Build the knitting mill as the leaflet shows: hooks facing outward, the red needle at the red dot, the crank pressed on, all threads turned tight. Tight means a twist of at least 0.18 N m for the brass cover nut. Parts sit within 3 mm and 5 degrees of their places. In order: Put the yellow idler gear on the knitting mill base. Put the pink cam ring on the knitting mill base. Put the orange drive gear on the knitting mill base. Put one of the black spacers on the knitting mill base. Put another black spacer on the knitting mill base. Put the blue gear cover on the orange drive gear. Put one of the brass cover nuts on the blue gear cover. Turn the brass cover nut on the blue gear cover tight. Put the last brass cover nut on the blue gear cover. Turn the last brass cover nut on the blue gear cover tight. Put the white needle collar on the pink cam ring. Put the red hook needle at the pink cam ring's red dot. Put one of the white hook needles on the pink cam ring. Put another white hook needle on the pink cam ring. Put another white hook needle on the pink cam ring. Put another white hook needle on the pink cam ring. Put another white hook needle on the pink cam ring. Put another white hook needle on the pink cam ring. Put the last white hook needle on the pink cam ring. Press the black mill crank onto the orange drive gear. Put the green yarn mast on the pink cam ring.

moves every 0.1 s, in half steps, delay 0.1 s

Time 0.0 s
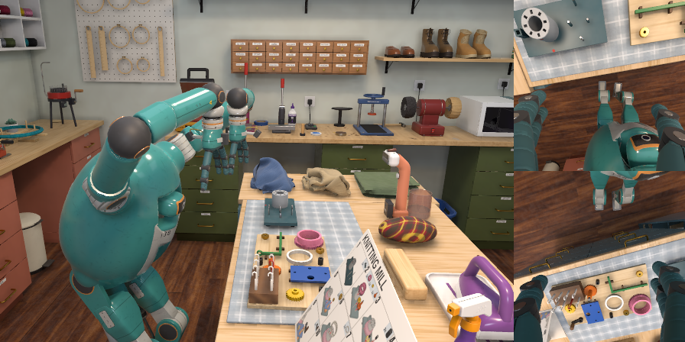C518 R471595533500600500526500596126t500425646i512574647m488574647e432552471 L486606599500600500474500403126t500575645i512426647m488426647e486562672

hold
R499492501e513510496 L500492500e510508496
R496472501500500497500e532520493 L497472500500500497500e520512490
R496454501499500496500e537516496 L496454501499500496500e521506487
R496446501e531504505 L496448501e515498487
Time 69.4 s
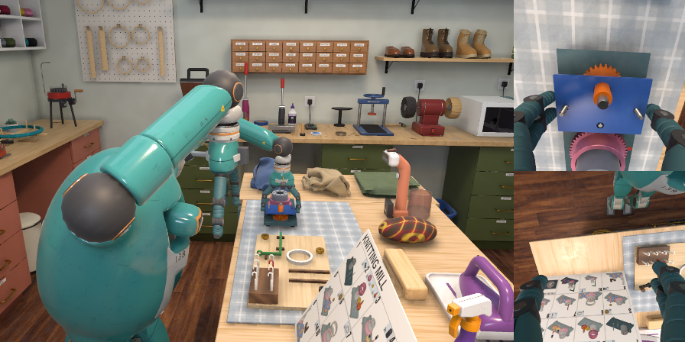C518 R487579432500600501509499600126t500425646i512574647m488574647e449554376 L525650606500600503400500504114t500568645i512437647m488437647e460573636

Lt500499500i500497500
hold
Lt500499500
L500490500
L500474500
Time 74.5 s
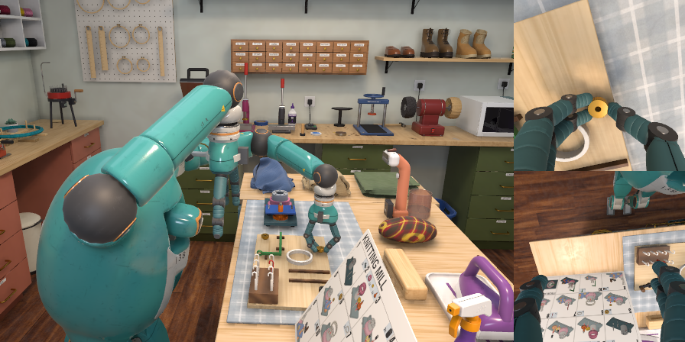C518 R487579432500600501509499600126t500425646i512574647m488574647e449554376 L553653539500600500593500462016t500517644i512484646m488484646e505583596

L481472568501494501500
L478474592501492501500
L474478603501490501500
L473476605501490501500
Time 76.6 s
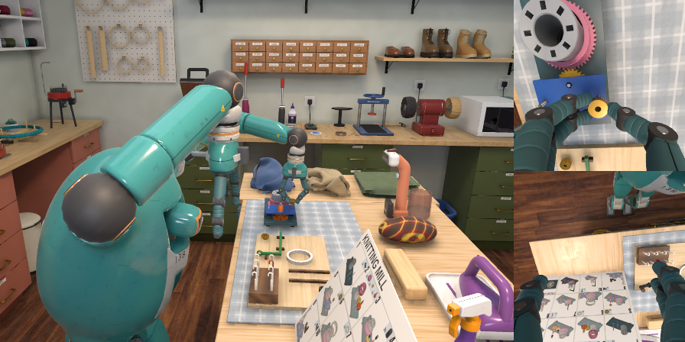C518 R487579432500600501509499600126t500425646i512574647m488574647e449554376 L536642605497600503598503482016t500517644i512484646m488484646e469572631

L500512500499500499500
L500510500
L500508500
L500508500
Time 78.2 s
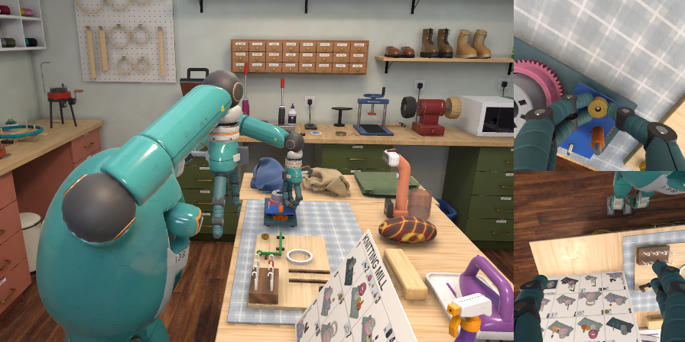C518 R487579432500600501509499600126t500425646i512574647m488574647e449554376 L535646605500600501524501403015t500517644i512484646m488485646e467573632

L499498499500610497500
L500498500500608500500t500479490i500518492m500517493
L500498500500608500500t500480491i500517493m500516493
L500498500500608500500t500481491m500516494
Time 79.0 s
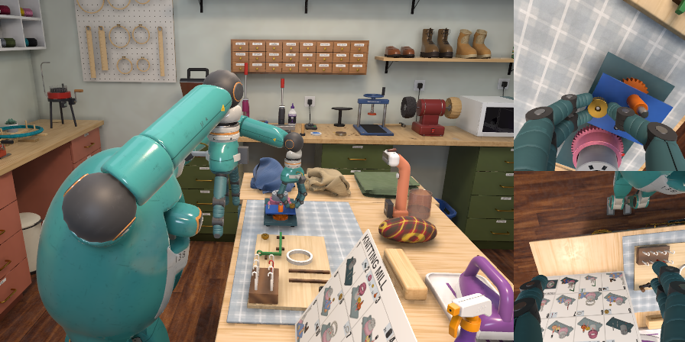C518 R487579432500600501509499600126t500425646i512574647m488574647e449554376 L535646605500600500402500481016t500517644i512484646m488485646e467574633

L500496497500516500500t500501500i500499500m500499500
L500494497500458500500t500502500i500498500m500498500
L500492497499412501500t500503499i500497499m500498499
L500492497499394501500m500499499
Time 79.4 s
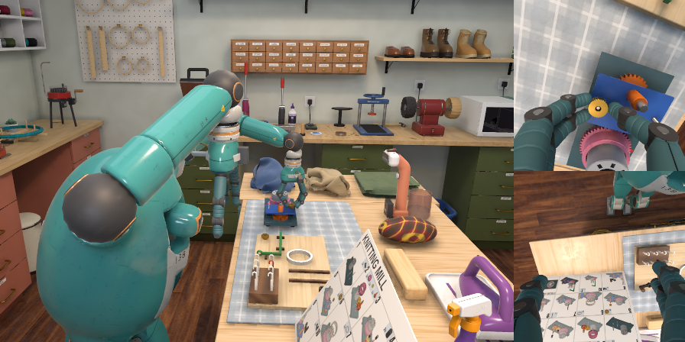C518 R487579432500600501509499600126t500425646i512574647m488574647e449554376 L535645605500600500409501459021t500520645i512482646m488481647e467574633

L499494499500392500500t500501500
L500494500500392500500t500499500i500499500
L501494501500392500500t500499500
L503498500499392501500t500500501i500499501m500498501e503492497
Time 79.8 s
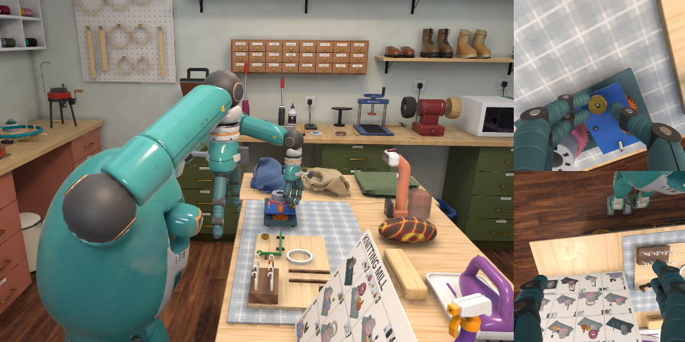C518 R487579432500600501509499600126t500425646i512574647m488574647e449554376 L535643605501600501468501405022t500520644i512480645m488481646e467573633

L501500499499392501500t500502501
L503500500500392500500i500499501
L501502501500392500500
L501506501500392500500t500501500i500499500m500499500
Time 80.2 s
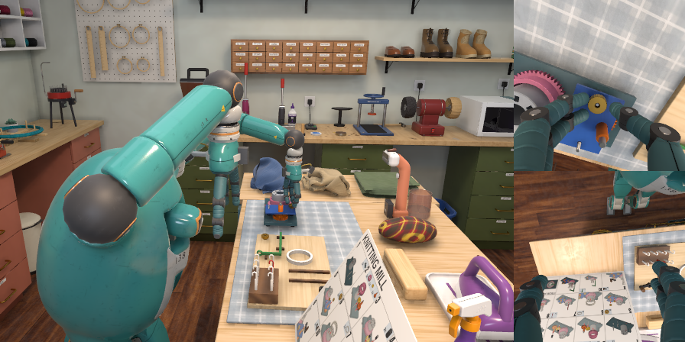C518 R487579432500600501509499600126t500425646i512574647m488574647e449554376 L536643605500600500548500412025t500522645i512479646m488479647e467573633

L501508501500392500500
L501508501499390501500
L501508501499398501500t500496500i500504500m500505500
L500506500500438500500m500505500
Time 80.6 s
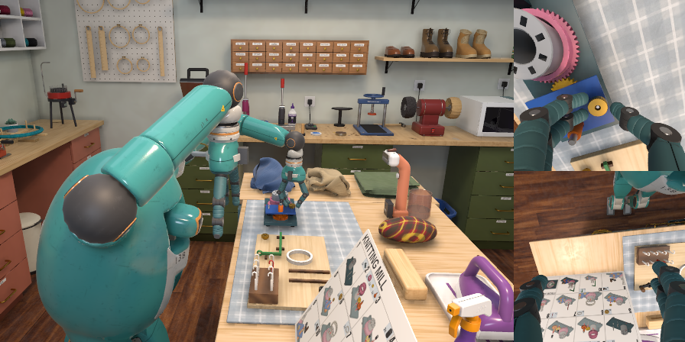C518 R487579432500600501509499600126t500425646i512574647m488574647e449554376 L536645605500600500596500473026t500522645i512479646m488479647e467574633

Lt500496500i500504500
L500500500500496500500t500497499i500502499m500503499
Lt500490496i500507497m500508497
Lt500483492i500513495m500513494
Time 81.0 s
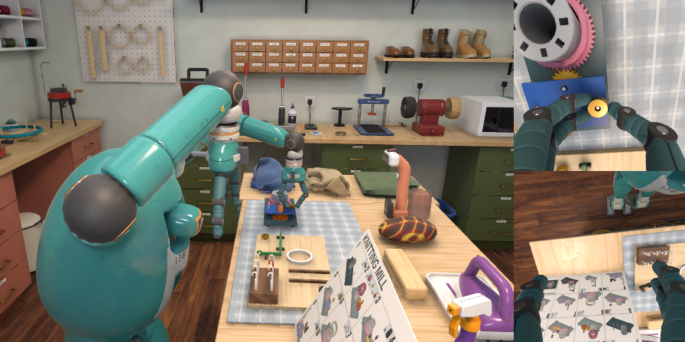C518 R487579432500600501509499600126t500425646i512574647m488574647e449554376 L536646605500600500599500483019t500518645i512482646m488483647e467574633

L500500500500508500500t500484493
L500500500500546500500t500484493m500513495e499490499
L499498499501588499500t500483492i500513495m500514495
L499498499501606499500t500482492i500514495
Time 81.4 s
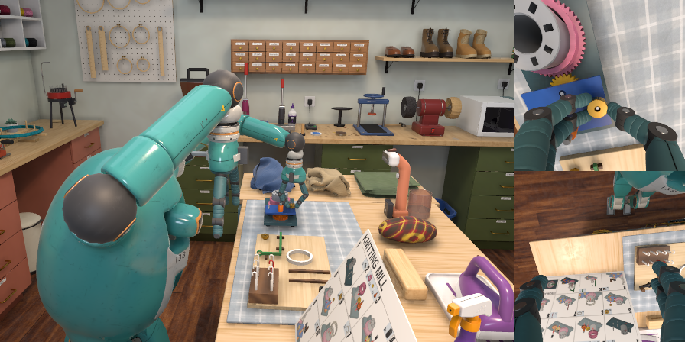C518 R487579432500600501509499600126t500425646i512574647m488574647e449554376 L536646605500600501587500451016t500517644i512483646m488484646e468573632

L499500499500608500500t500481491i500515494m500515494
L500500500500608500500
L500498500500608500500t500483493i500513495m500512495
L500498500501608499500t500487495i500511497m500510497
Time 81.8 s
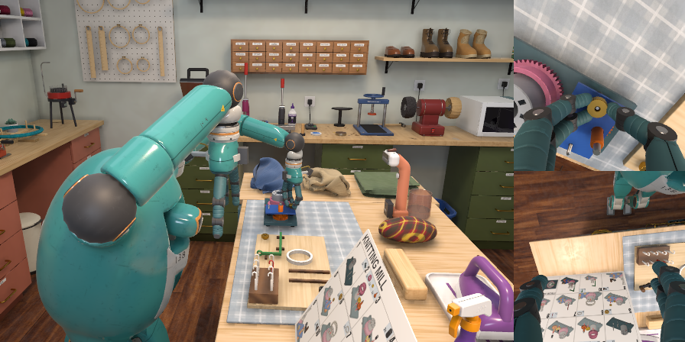C518 R487579432500600501509499600126t500425646i512574647m488574647e449554376 L535646604500600501524501403016t500517644i512483645m488485646e467574633

L500500500500608497500t500485494i500512496m500512496
L499500501500608500500t500483492i500514495m500513495
L500500500500610500500t500482492m500514495e501496499
L500500500500610500500i500513495m500513495
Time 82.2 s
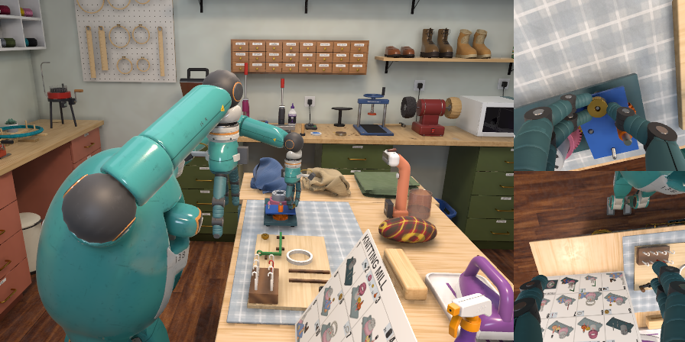C518 R487579432500600501509499600126t500425646i512574647m488574647e449554376 L535646605500600501445501417016t500517644i512483646m488485646e467574633

L500498500500610500500t500483493
L500500500500610500500
L500500500500600500500t500488495i500509497m500509497
L500498500500562500500t500496499i500503499m500503499
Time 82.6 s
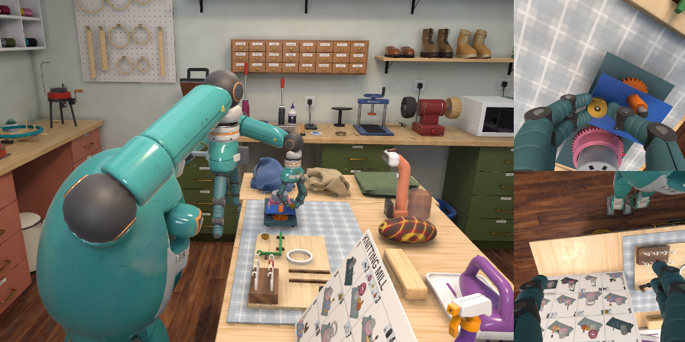C518 R487579432500600501509499600126t500425646i512574647m488574647e449554376 L535646605500600500402500482016t500517644i512483646m488484646e467574633

L500498497500514500500t500501500i500499500m500499500
L500496497500458500500t500502500i500498500m500498500
L500494497500414500500t500502500i500498500m500498500
L500492497500396500500
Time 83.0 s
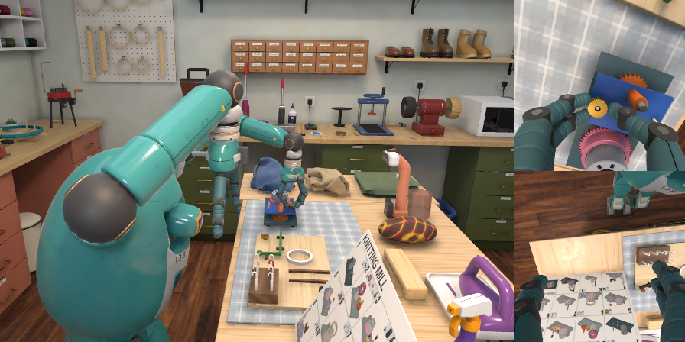C518 R487579432500600501509499600126t500425646i512574647m488574647e449554376 L535645605500600501409501459021t500519645i512481646m488481646e467574633

L501490499500392500500e499490499
L501492499497392500500e499490499
L501494499499390499500m500499500e497494500
L501500501500390500500t500501500i500499500m500498500
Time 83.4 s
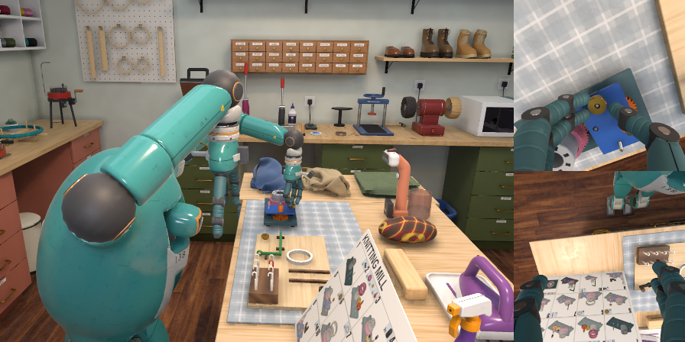C518 R487579432500600501509499600126t500425646i512574647m488574647e449554376 L535643604501600500468501405022t500520645i512480646m488481646e466573633

L503500500499392501500t500502500
L501502501499392501500
L501502501500392500500i500499500m500499500
L501504501500390500500
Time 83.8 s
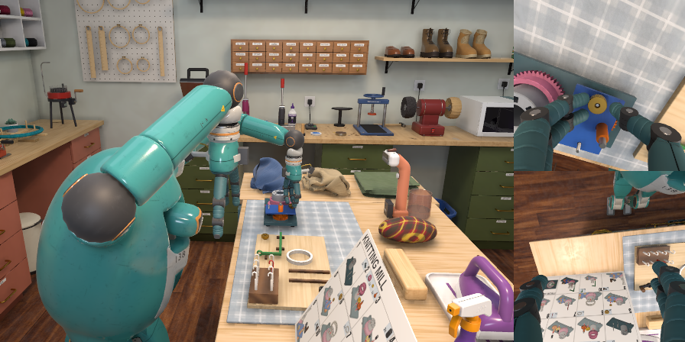C518 R487579432500600501509499600126t500425646i512574647m488574647e449554376 L536644605501600501548500412025t500522645i512479646m488479646e467573633

L501508501499392501500t500501500e501496499
L501510501499392501500e503494497
L501508501500400500500t500497500i500503500m500504500
L500504500500436500500i500504500m500505500
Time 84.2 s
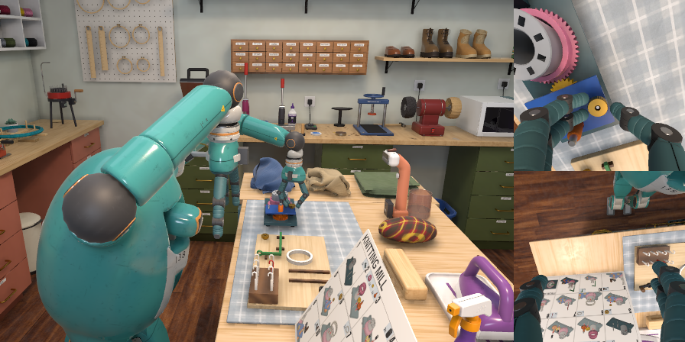C518 R487579432500600501509499600126t500425646i512574647m488574647e449554376 L536645605500600501596500473026t500522645i512479646m488479646e467573632

L500502500500478500500
Lt500497499m500503499
Lt500488495i500509497m500510496
Lt500478489i500517493m500518492
L500500500500508500500t500476488i500520491m500520491
